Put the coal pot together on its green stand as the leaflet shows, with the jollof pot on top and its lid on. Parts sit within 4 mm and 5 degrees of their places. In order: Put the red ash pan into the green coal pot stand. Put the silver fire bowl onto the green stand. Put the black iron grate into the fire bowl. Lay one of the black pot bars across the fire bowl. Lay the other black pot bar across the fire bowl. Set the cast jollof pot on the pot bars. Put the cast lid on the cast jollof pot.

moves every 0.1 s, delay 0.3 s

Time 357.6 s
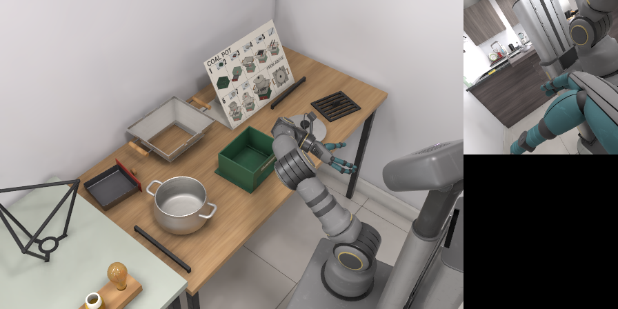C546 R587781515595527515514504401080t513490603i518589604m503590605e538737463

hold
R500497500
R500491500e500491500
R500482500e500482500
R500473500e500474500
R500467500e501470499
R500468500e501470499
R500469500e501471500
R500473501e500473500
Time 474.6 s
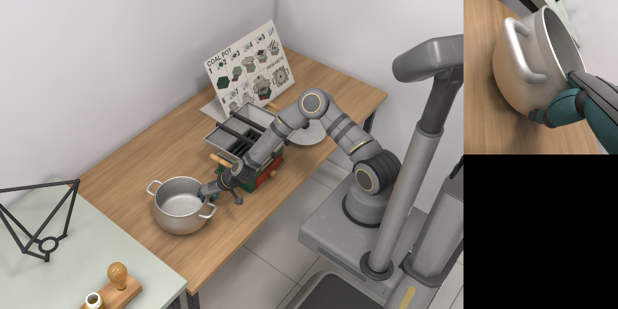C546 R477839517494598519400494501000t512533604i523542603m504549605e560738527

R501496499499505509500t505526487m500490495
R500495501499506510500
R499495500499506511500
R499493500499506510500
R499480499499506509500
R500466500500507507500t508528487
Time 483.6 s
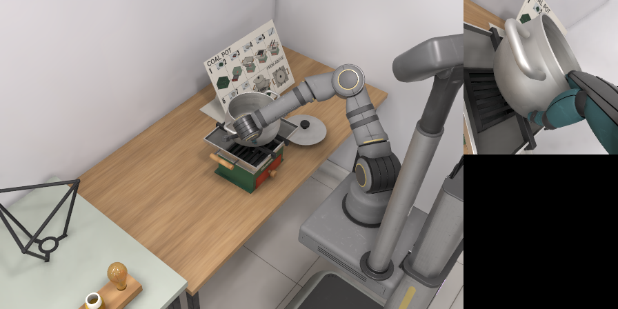C546 R517792545518598510514487598005t513531605i517546605m504551605e579717526

Ri501513499m500503500
Rt500498500i501503500
Ri500498501
Ri500496501
hold
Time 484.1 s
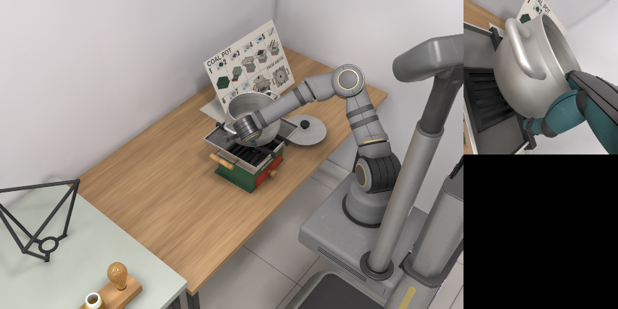C546 R517792545518598511514487598030t513519605i518564605m504560605e579717526

hold
R500486503496502499500t500497500i500502500m500503500
R500471505495503499500t500491500i500508500m500508500
R500452506496503500500t500490500i500510500m500510500
R502443507498502501500e515482488
R512446516500503504500e526481489
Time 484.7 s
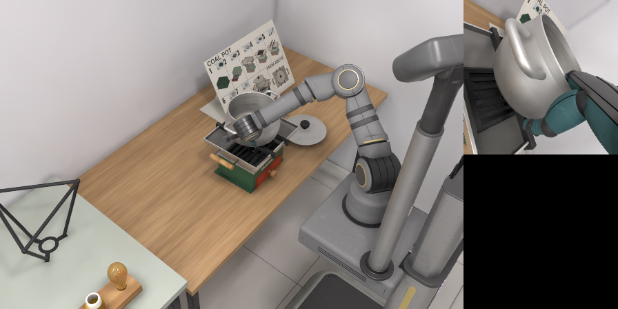C546 R517791545518598510514488598029t513518605i518561606m504560605e579717526

R524458528501503507500e538483492
R537475540502504511500e549486494
R543488548502504514500e555491495
R547497552502505515500e557497496
R548500553502505516500e555502496
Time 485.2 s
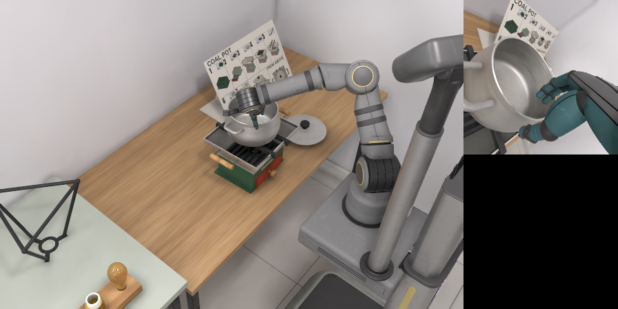C546 R520771550515599506519492598049t513509605i518570606m503570605e588710522

R548505553503505516500e553507496
R547511551503505517500e549512497
R543524547503505517500e544517500
R539536543503505517500e538521503
R534547538503505517500e532525506
